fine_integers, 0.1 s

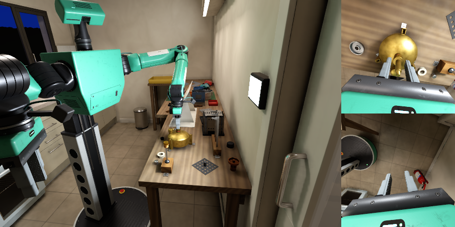R 424 -552 324, 0 -1 -100, 61 -79 0, 34. L 465 178 126, 0 0 -100, 26 -96 0, 35. Base. Camera 789 -705 566, -36 86 -36, 93 37 -5
42415,-55196,32446,29670,10154,-60,3402,46474,17786,12591,-31122,-4177,-79,3493,0,0,0

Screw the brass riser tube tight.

42404,-55137,32493,29657,10151,-64,3402,46423,17864,12132,-29365,-11063,-62,3492,-2,5,4
